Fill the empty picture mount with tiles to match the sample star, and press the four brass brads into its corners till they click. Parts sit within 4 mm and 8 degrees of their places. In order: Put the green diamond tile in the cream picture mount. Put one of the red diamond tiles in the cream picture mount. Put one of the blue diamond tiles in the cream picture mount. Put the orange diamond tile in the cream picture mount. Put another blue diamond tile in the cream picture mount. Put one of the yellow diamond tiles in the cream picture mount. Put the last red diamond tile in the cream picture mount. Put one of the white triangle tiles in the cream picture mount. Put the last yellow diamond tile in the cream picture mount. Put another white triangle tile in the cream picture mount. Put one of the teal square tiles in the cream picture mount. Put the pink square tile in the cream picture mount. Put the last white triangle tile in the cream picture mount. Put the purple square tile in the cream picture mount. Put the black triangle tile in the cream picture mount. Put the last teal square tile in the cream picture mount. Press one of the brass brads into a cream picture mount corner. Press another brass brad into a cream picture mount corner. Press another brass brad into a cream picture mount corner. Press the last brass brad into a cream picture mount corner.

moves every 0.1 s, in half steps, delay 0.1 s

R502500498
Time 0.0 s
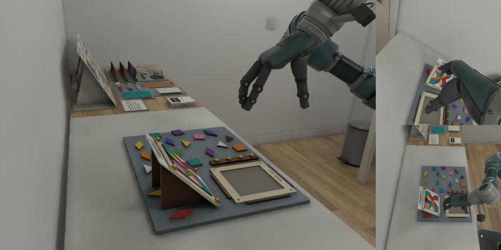C521 R546546395501600500401501487096t515488623i521606624m504606625r487607622l472604602e582523477

B502496503
B506487510
B513475520
B519463529
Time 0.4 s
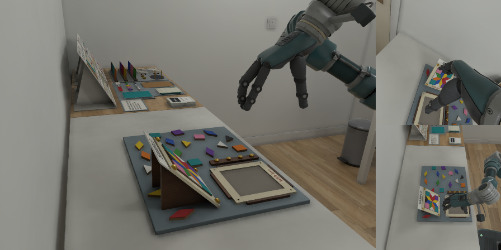C521 R545546395501600501401501484096t515488623i521606624m504606625r487607622l472604602e580523478

R498500504 B523455535
B525453537
B524454536
B521459533
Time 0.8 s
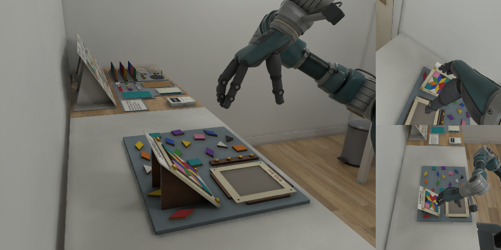C521 R534546400501600500403501474096t515488623i521606624m504606625r487607622l472604602e563523484

B517468527
B511479517
B505491507
hold
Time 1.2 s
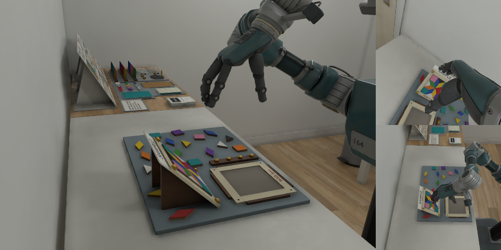C521 R527546401501600500405501467096t515488623i521606624m504606625r487607622l472604602e548522488

hold
hold
hold
hold
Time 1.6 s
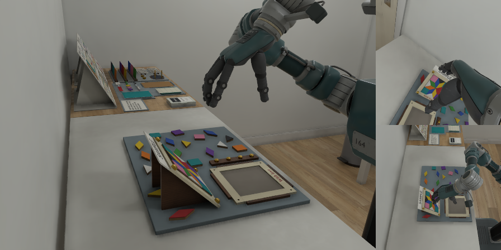C521 R528545401501600500405501468096t515488623i521606624m504606625r487607622l472604602e548522488

hold
hold
hold
R502492498e500496500
R502480500e500482502
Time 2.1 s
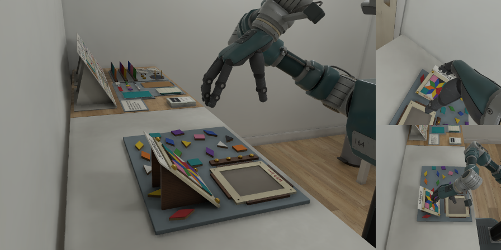C521 R528546401501600500405501468096t515488623i521606624m504606625r487607622l472604602e548523489

R504466500e498468502
R504454498e498458500
R502446498e500454498
R502446498e502454498
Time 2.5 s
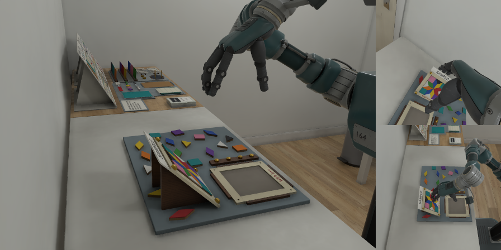C521 R528539401501600500405501468096t515488623i521606624m504606625r487607622l472604602e548516489

R504454498e500458500
R504460498e498460500
R502458498e498460500
R502456498e500458500
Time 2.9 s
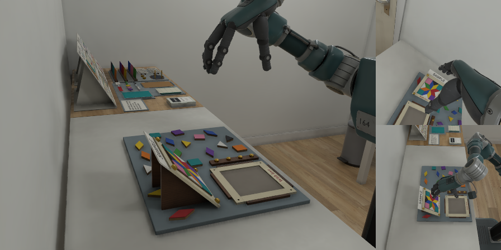C521 R528528401501600500405501467096t515488623i521606624m504606625r487607622l472604602e548506488

R502458498e500460500
R504460498e500462502
R504462498e498462502
R502466498e496464502
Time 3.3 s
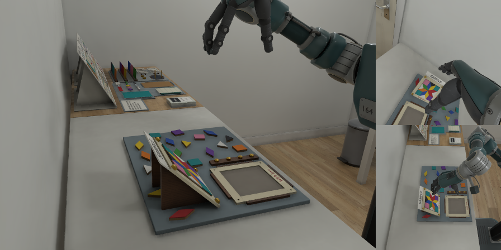C521 R528520401501600500405501468096t515488623i521606624m504606625r487607622l472604602e548497488

R502480498e496476504
hold
hold
hold
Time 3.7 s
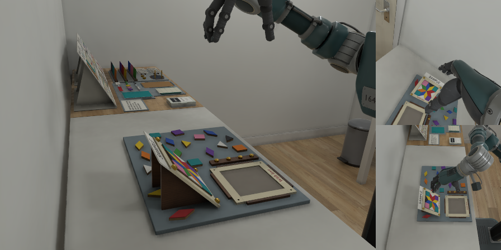C521 R528514401501600500405501468096t515488623i521606624m504606625r487607622l472604602e548491489

R504496498
hold
E495506
E478526
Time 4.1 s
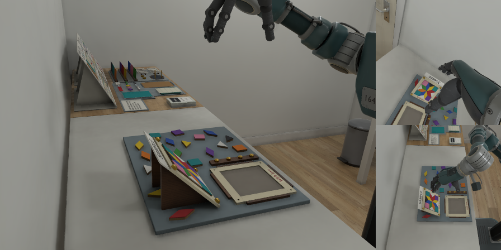C521 R528514401501600500405501468096t515488623i521606624m504606625r487607622l472604602e548491489

E454555
E435578
E432580
E450560
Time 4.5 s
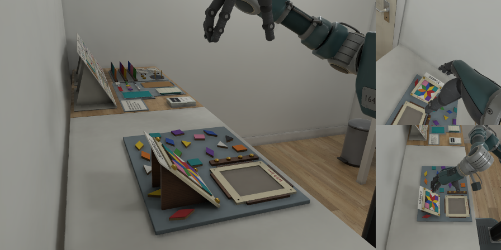C521 R528514401501600500405501468096t515488623i521606624m504606625r487607622l472604602e548491489

hold
hold
hold
hold
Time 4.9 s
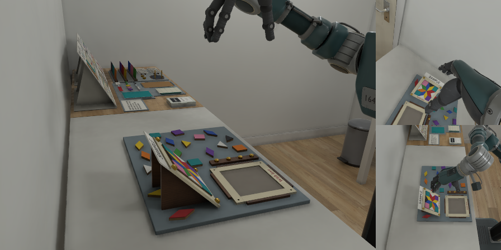C521 R528514401501600500405501468096t515488623i521606624m504606625r487607622l472604602e548491489

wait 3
Rm500497500
Ri498500500m500480498r500487501l500497502
Ri496500500m501453483r500460494l502476507
Ri495500500m502445459r502440468l506444494
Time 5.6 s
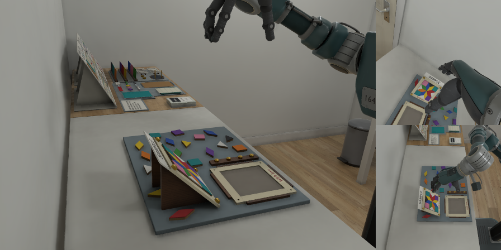C521 R528514401501600500405501468096t515488623i521606624m504599625r487603622l472604603e548491489

Rm502463455r503451451l507440465
Ri498500500m501487469r503478455l504465454
Rl501493468
Rl500501487
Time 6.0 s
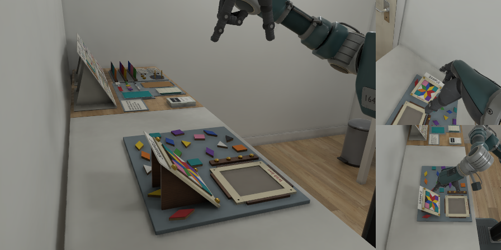C521 R528514401501600500405501468071t515488623i516604624m506544578r490540575l479537574e548491489

Rr500500498
Rr500500499l501500498
R505504497497500497500
R509508494494500491500l500501499
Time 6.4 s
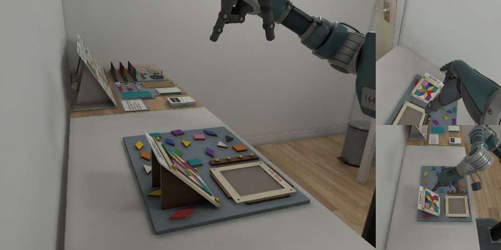C521 R528514401501600500405501468072t515488623i515606624m506544575r490540567l479538561e548491489

R513514493492502485500e497506507
R516518490489504480500e498504511
R522520487484504475500e497508513
R527524485481506470500e493516516
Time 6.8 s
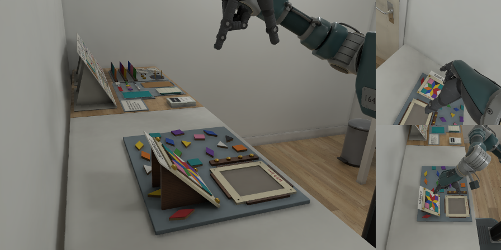C521 R530517400511599494405509469072t515488623i515606624m506544575r490540566l479539560e547492490

R531524483479508464500e494518518
R534522480476512456500e492520520
R538518479474514451500e493522524
R541512480473518445500e494524526
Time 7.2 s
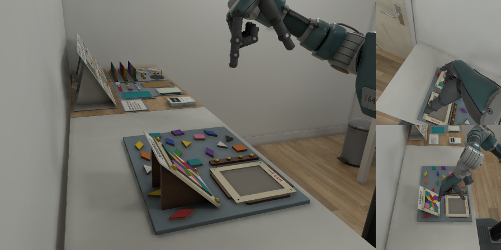C521 R537522395536590477409529472072t515488623i515606624m506544575r490540566l479539560e546496494

R541502480471522437500e492530528
R536494479470528431500e493530530
R530486479470532425500e495528532
R522474480473536418500e497530533
